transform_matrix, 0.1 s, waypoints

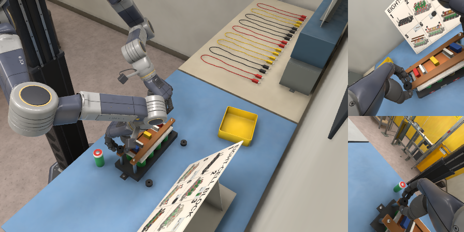R 401 -122 115, 0 0 -100, -96 -27 0, 24, tips 14 27 125, 24 65 125, 6 67 125, -11 43 56, -22 42 51. L 404 97 115, 1 0 -100, -100 -2 -1, 23, tips 15 -27 125, 24 -64 126, 6 -66 125, -10 -43 56, -22 -42 51. Base. Camera 830 -519 889, -34 59 -73, 83 55 5
right matrix: 0.273 -0.962 -0.002 0.401 -0.962 -0.273 0.003 -0.122 -0.003 0.001 -1.000 0.115; gripper: 0.024; thumb: 0.014 0.027 0.125; index: 0.024 0.065 0.125; middle: 0.006 0.067 0.125; ring: -0.011 0.043 0.056; little: -0.022 0.042 0.051
left matrix: 0.023 -1.000 0.007 0.404 -1.000 -0.023 0.004 0.097 -0.004 -0.007 -1.000 0.115; gripper: 0.023; thumb: 0.015 -0.027 0.125; index: 0.024 -0.064 0.126; middle: 0.006 -0.066 0.125; ring: -0.010 -0.043 0.056; little: -0.022 -0.042 0.051
base: 0.000 0.000 0.000

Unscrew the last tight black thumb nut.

right matrix: -0.354 -0.935 -0.001 0.402 -0.935 0.354 0.003 -0.122 -0.002 0.002 -1.000 0.115; gripper: 0.031; thumb: 0.014 0.024 0.125; index: 0.024 0.069 0.126; middle: 0.006 0.070 0.125; ring: -0.010 0.041 0.060; little: -0.022 0.041 0.054
left matrix: -0.576 -0.817 -0.003 0.405 -0.817 0.576 0.006 0.099 -0.004 0.006 -1.000 0.115; gripper: 0.032; thumb: 0.015 -0.023 0.125; index: 0.024 -0.069 0.126; middle: 0.006 -0.070 0.125; ring: -0.010 -0.041 0.060; little: -0.021 -0.039 0.055
base: 0.000 -0.001 0.000
